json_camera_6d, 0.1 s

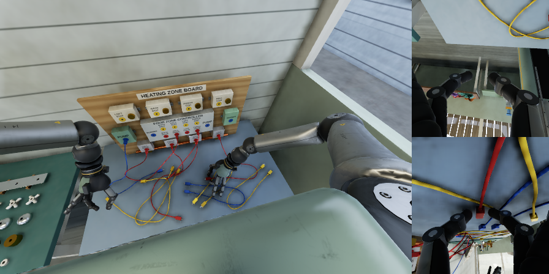R 26 229 771, -56 62 55, 25 76 -60, 25, tips 0 -22 145, 23 102 129, 0 20 147, -23 100 131. L -405 271 536, -1 96 29, 99 -3 13, 25, tips 0 22 145, 23 -103 129, 0 -20 146, -23 -103 129. Base. Camera 774, 0 -60 -80
{"right": {"position": [0.026, 0.229, 0.771], "rotation": [0.791, 0.191, 0.581, 0.253, 0.762, -0.596], "gripper": 0.025, "thumb": [0.000, -0.022, 0.145], "index": [0.023, 0.102, 0.129], "middle": [0.000, 0.020, 0.147], "ring": [-0.023, 0.100, 0.131]}, "left": {"position": [-0.405, 0.271, 0.536], "rotation": [-0.137, -0.293, 0.946, 0.991, -0.035, 0.133], "gripper": 0.025, "thumb": [0.000, 0.022, 0.145], "index": [0.023, -0.103, 0.129], "middle": [0.000, -0.020, 0.146], "ring": [-0.023, -0.103, 0.129]}, "base": [0.000, 0.000, 0.000]}

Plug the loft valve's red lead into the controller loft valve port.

{"right": {"position": [0.026, 0.228, 0.772], "rotation": [0.786, 0.191, 0.588, 0.253, 0.768, -0.588], "gripper": 0.020, "thumb": [0.000, -0.018, 0.145], "index": [0.023, 0.102, 0.129], "middle": [0.000, 0.017, 0.147], "ring": [-0.023, 0.103, 0.129]}, "left": {"position": [-0.405, 0.271, 0.536], "rotation": [-0.137, -0.293, 0.946, 0.991, -0.035, 0.133], "gripper": 0.025, "thumb": [0.000, 0.022, 0.144], "index": [0.023, -0.102, 0.130], "middle": [0.000, -0.020, 0.147], "ring": [-0.023, -0.103, 0.129]}, "base": [0.000, 0.000, 0.000]}
